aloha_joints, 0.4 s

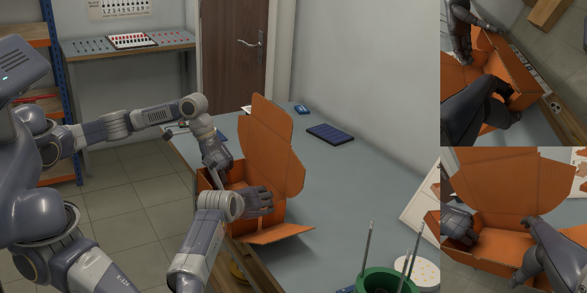R joints 56 86 -85 106 77 -39 69, 523 -68 70, 2 71 -71, 100 1 5, 96, tips -5 0 122, 21 130 107, 4 130 108, -13 130 105, -32 124 84. L joints 32 81 -66 80 85 -84 -52, 553 110 30, 28 20 -94, -1 98 20, 9, tips 14 -31 125, 23 -55 124, 6 -56 123, -11 -42 51, -23 -42 51. Torso joints 372. Base. Camera 117 -898 727, 36 81 -47, 92 -40 0
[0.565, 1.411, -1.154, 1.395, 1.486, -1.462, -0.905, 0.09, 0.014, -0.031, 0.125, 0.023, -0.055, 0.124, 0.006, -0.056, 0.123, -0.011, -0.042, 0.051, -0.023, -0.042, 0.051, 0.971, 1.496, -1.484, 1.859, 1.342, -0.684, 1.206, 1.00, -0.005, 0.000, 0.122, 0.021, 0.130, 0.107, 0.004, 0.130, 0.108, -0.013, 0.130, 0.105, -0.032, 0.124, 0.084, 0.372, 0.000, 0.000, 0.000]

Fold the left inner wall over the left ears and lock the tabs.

[0.646, 1.351, -1.095, 1.496, 1.484, -1.390, -0.936, 0.00, 0.017, -0.054, 0.117, 0.022, -0.052, 0.123, 0.006, -0.053, 0.121, -0.010, -0.043, 0.057, -0.022, -0.042, 0.051, 0.974, 1.495, -1.484, 1.858, 1.345, -0.686, 1.209, 1.00, -0.007, 0.002, 0.122, 0.022, 0.130, 0.107, 0.004, 0.130, 0.108, -0.017, 0.130, 0.105, -0.029, 0.122, 0.087, 0.371, 0.000, 0.000, 0.000]
